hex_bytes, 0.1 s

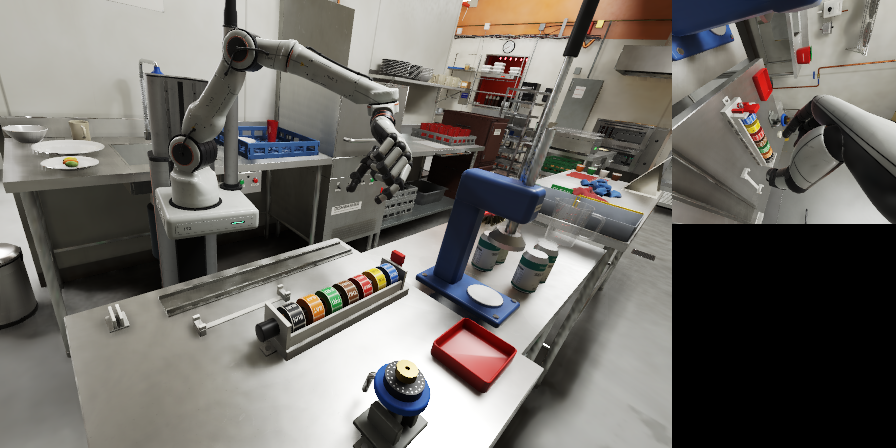R 105 235 732, -51 71 -49, 66 -4 -75, 44, tips 21 21 177, 22 112 178, 9 62 105, -14 57 94, -30 55 85. Camera 448, 5 41 91, 99 -13 0

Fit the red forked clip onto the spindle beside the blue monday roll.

done
